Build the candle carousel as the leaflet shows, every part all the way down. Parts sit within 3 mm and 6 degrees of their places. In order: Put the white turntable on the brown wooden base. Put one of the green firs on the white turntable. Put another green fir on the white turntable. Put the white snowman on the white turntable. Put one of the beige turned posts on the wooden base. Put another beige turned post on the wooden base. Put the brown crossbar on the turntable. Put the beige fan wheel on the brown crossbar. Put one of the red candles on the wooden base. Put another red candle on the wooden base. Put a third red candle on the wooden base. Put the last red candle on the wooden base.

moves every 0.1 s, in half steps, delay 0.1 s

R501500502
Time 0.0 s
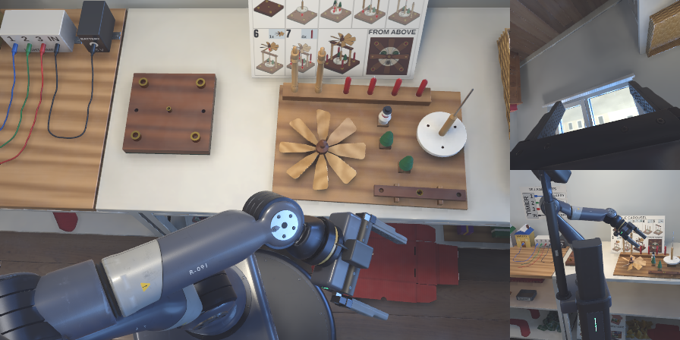C570 R535696275578557474532500595110e419634254

R501502502
R500510500e500510500
R500518500e498520501
R501526502e500530500
R501536502e500536500
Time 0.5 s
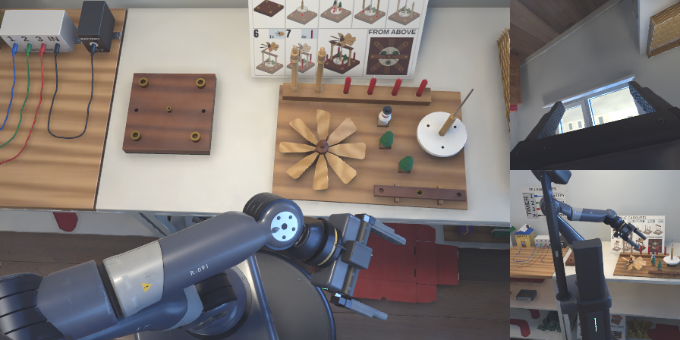C570 R535698275578557474532500595110e419636254

R503544501e503540501
R502550499e503540503
R500548500e503540501
R501542502e502540499
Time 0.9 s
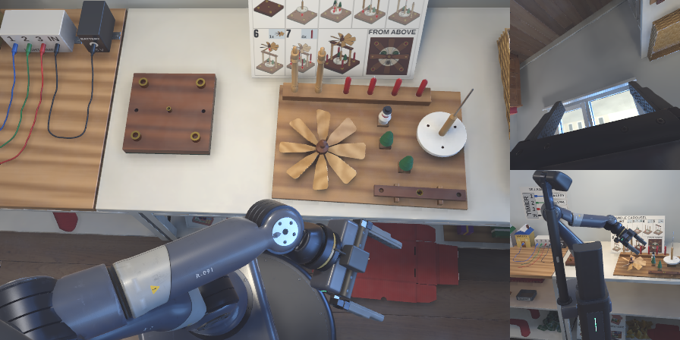C570 R535707275578557474532500595110e419644255

R501542502e502540499
R501542502e500542500
R500540500e500542500
R500542500e500542500
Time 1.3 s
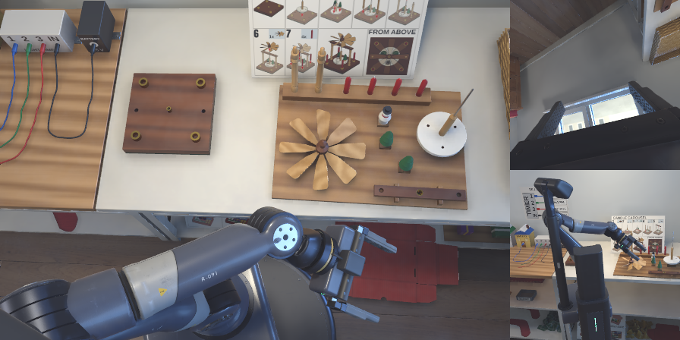C570 R535717275578557474532500595110e420653255

R501540502e500540500
R501538502e500542500
R501540502e500542500
R500544500e501542502
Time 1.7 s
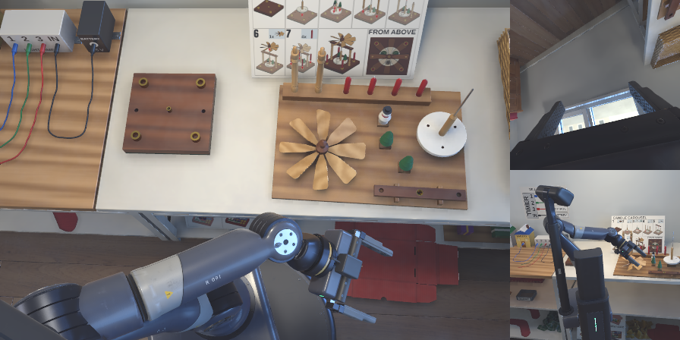C570 R535725275578557474532500595110e420662254

R500542500e500542500
R500542500e500542500
R501538502e500542500
R501540502e500540500
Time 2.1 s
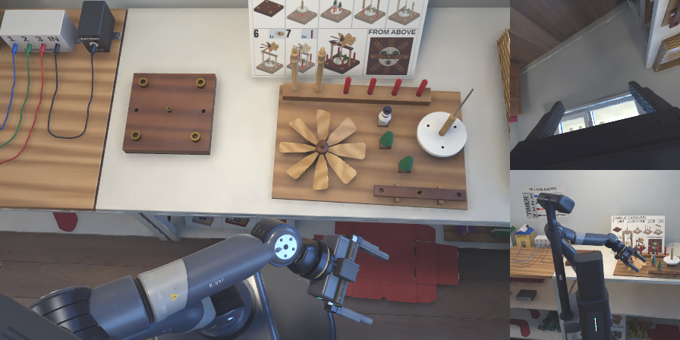C570 R535735275578557474532500595110e419671255

R501538502e500540500
R503540501e500540500
R502542499e500542500
R500542500e500542500
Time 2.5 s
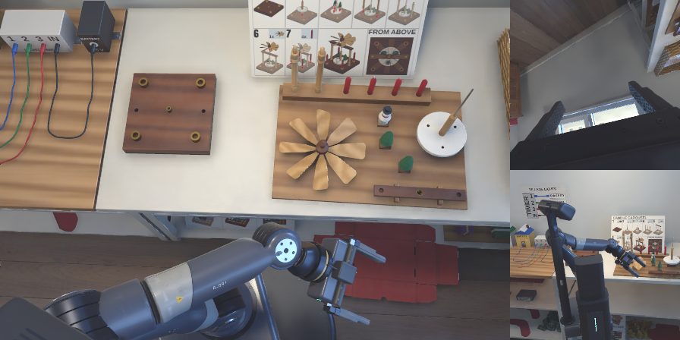C570 R535742275578557474532500595110e420680255

R501540502e500542500
R501542502e500544500
R500542500e500544500
R500540500e497542499
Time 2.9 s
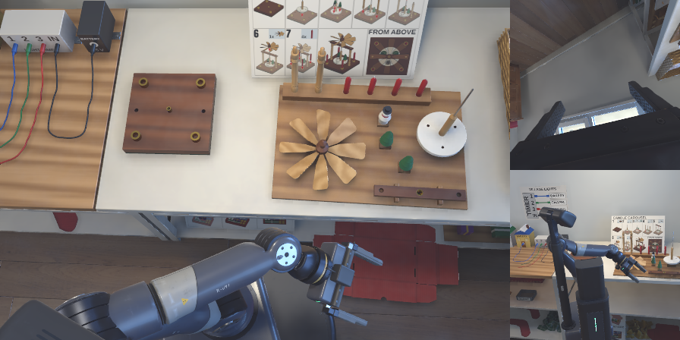C570 R535752275578557474532500595110e420689255

R500534500e497544499
R501524502e495538498
R501514502e497524499
hold
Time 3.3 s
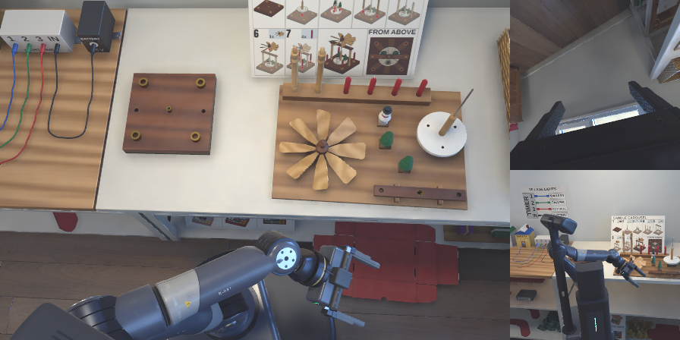C570 R535759275578557474532500595110e419698254

hold
hold
hold
R502502506504502500460
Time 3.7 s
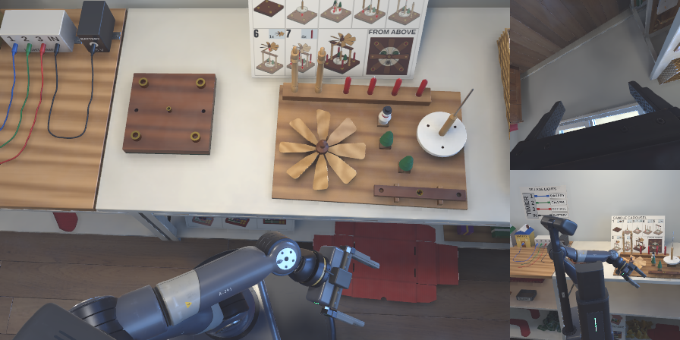C570 R535760275578557474532500595110e419699254

R507500510511506500460
R510498518519508499460
R513498525526512500460
R515498531530514500500
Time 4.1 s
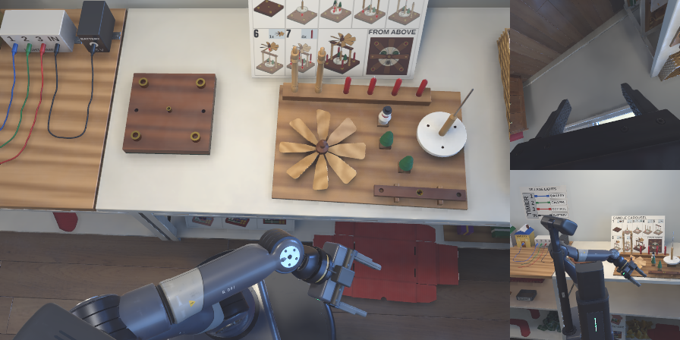C570 R536760277577559476535492593087e420698255

R518498533532516499500
R517498534532516499500
R517496536535516500500
R516496539535516500500
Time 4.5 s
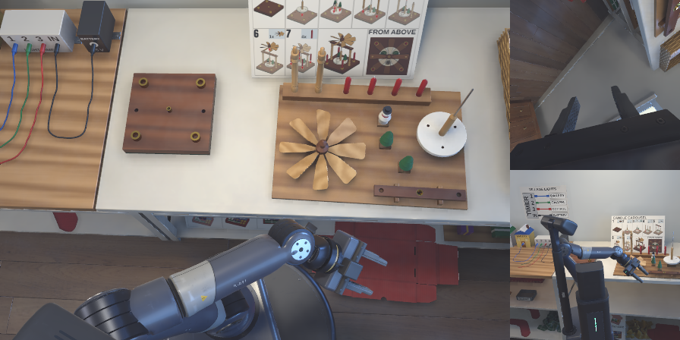C570 R540759285575564483547468582056e425696257

R516496539533516501500
R516498539533516501500
R519498540534518503500
R517496541534518503500
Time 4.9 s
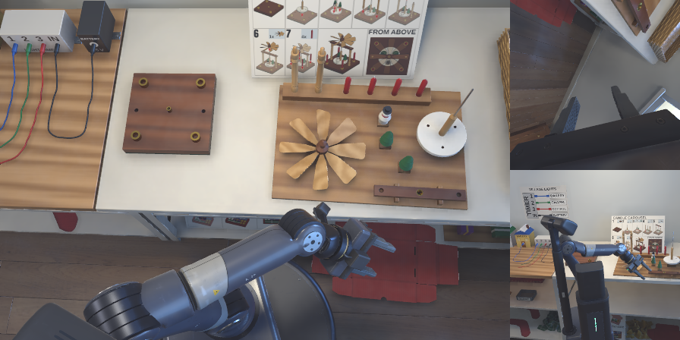C570 R543758293572568490556449565056e430694259

R517496541534518503500
R515496541532516504500
R516496543532516504500
R518496542534518503500
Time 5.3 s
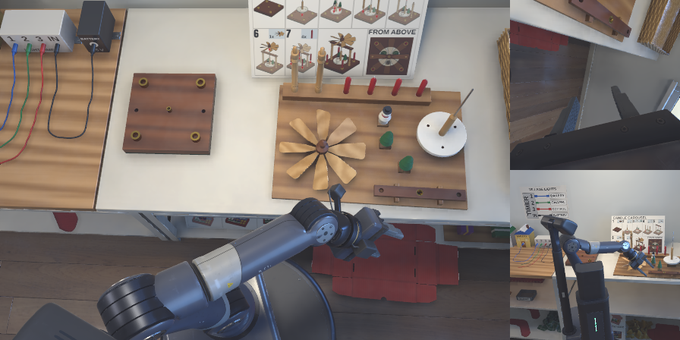C570 R547757302569572499565438543056e436692262

R518496542533518506500
R517496545533518506500
R517496545533518506500
R517496545533518506500
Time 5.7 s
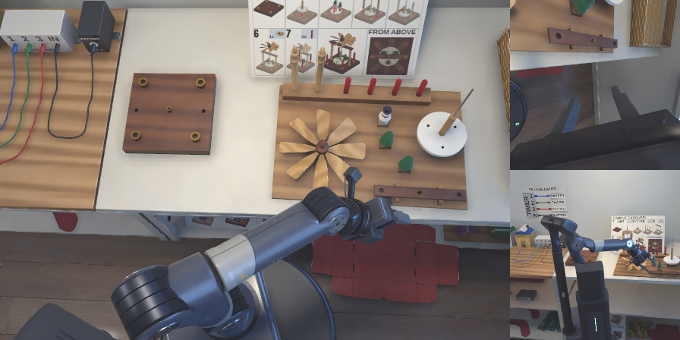C570 R550757311567574507572433517056e442691265

R517496545531518506500
R517494545532518508500
R517494545532518508500
R519496544532518508500
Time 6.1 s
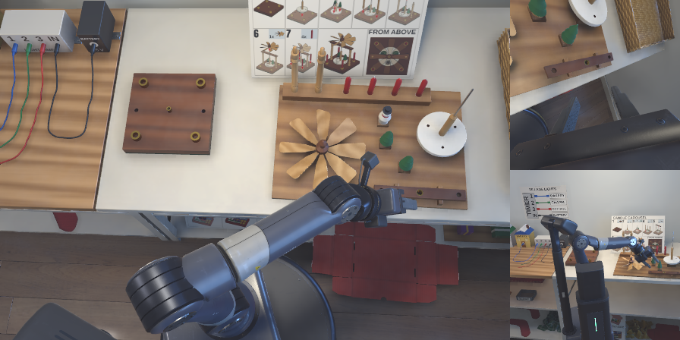C570 R554756320565575515576436494056e447690268

R518496547532518508500
R518496547532520508500
R519496546532520508500
R519498544532518508500
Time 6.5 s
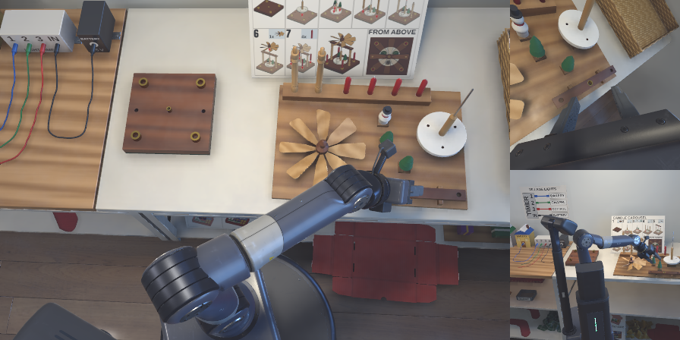C570 R558755331562574525577447466056e453689272

R519498544533518510500
R519496544533518510500
R521498545531520511500
R523498544530520509500
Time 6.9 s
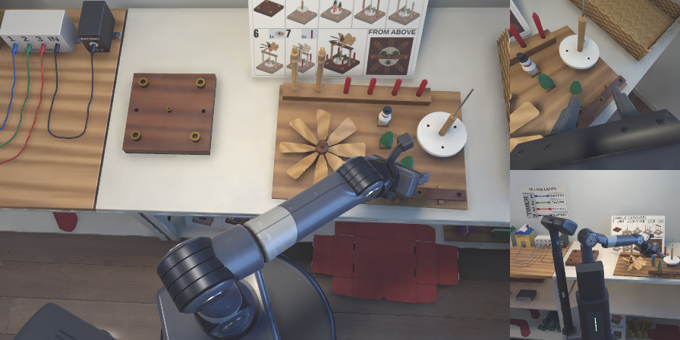C570 R562754340561572534574464444056e459690275

R523502544530520509500
R525504544532520508500
R526504541532518508500
R526506537529516507500
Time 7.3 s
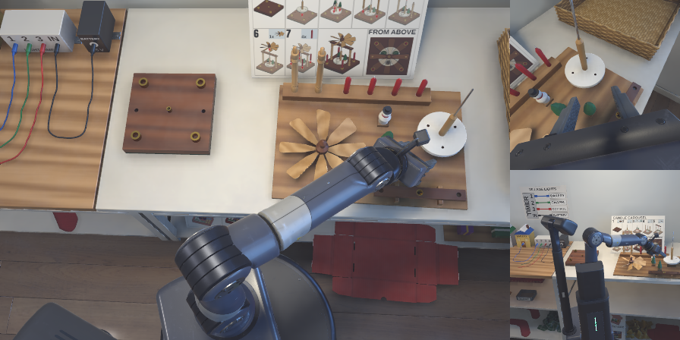C570 R567754349561569539567481429056e465690280

R524508531524516505500
R519508525519512503500
R513506516512508502500
R507502506506504500500
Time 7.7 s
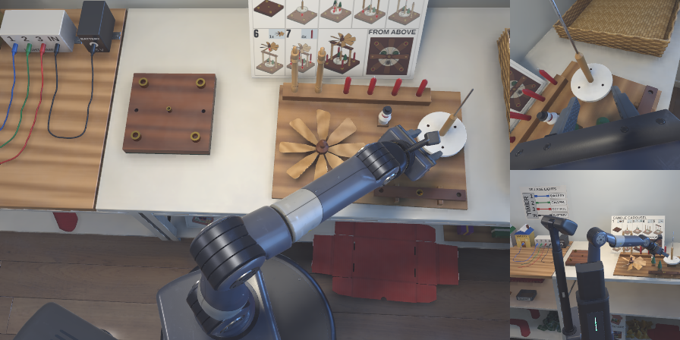C570 R573756356563563545559499419056e471692284

hold
hold
R500500500
R501500502
R505498507
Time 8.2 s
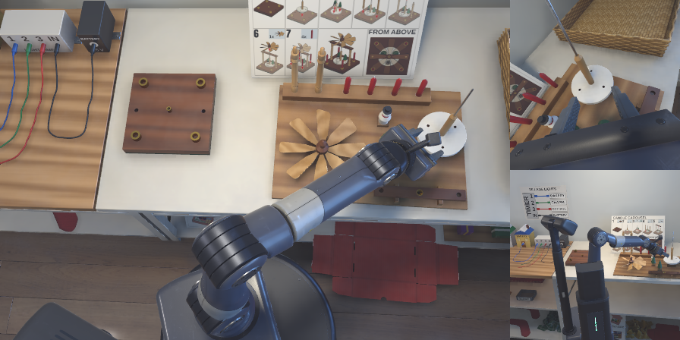C570 R573756357564562545558500418056e471692284

R513498514
R521498524
R528498531
R533500536
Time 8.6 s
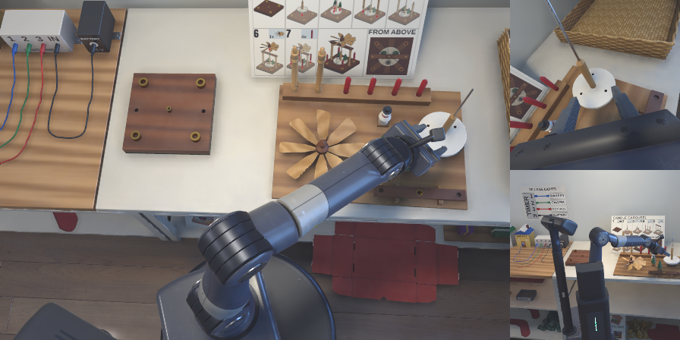C570 R576756360564562545558500418056e474693287

R534506535
R533512532
R531518526499498498500
R526520520
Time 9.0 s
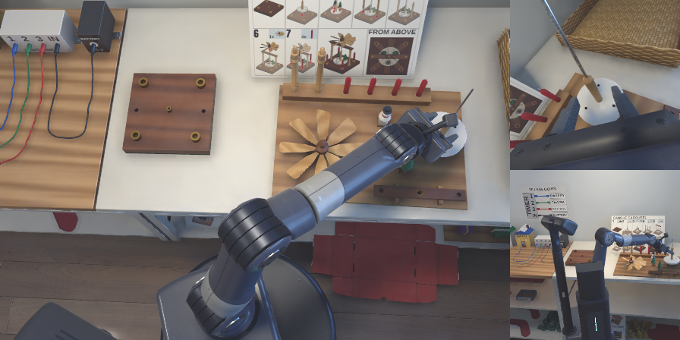C570 R583757367563563545558500418056e482696293

R521518515
R515514511
R509508507
R503502501
